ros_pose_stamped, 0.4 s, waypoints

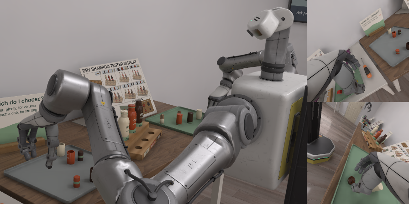R 484 -638 890, 0 1 -100, 22 97 1, 40, tips 14 22 134, 26 79 136, 7 79 135, -11 43 71. L 446 497 1052, 0 0 -100, -100 1 0, 57, tips 13 -14 134, 26 -87 135, 7 -87 135, -11 -43 71. Base. Camera -295 1131 1497, 52 -80 -28, -82 -56 7
right_pose: {position: {x: 0.4844, y: -0.6380, z: 0.8899}, orientation: {x: -0.113, y: -0.994, z: -0.004, w: 0.001}}
right_gripper: {position: 0.0402}
right_thumb: {thumb_x: 0.0139, thumb_y: 0.0222, thumb_z: 0.1339}
right_index: {index_x: 0.0259, index_y: 0.0786, index_z: 0.1355}
right_middle: {middle_x: 0.0067, middle_y: 0.0787, middle_z: 0.1354}
right_ring: {ring_x: -0.0109, ring_y: 0.0432, ring_z: 0.0714}
left_pose: {position: {x: 0.4458, y: 0.4968, z: 1.0517}, orientation: {x: -0.704, y: 0.711, z: 0.000, w: 0.002}}
left_gripper: {position: 0.0566}
left_thumb: {thumb_x: 0.0127, thumb_y: -0.0143, thumb_z: 0.1336}
left_index: {index_x: 0.0261, index_y: -0.0873, index_z: 0.1350}
left_middle: {middle_x: 0.0070, middle_y: -0.0870, middle_z: 0.1353}
left_ring: {ring_x: -0.0110, ring_y: -0.0433, ring_z: 0.0713}
base: {forward: 0.0000, left: 0.0000, turn_left: 0.000}

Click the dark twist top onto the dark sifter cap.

right_pose: {position: {x: 0.4845, y: -0.6394, z: 0.8613}, orientation: {x: -0.116, y: -0.993, z: 0.001, w: 0.000}}
right_gripper: {position: 0.0407}
right_thumb: {thumb_x: 0.0140, thumb_y: 0.0215, thumb_z: 0.1337}
right_index: {index_x: 0.0261, index_y: 0.0794, index_z: 0.1355}
right_ring: {ring_x: -0.0109, ring_y: 0.0432, ring_z: 0.0715}
left_pose: {position: {x: 0.4455, y: 0.4969, z: 1.0517}, orientation: {x: -0.704, y: 0.711, z: 0.000, w: 0.002}}
left_gripper: {position: 0.0567}
left_ring: {ring_x: -0.0110, ring_y: -0.0433, ring_z: 0.0714}
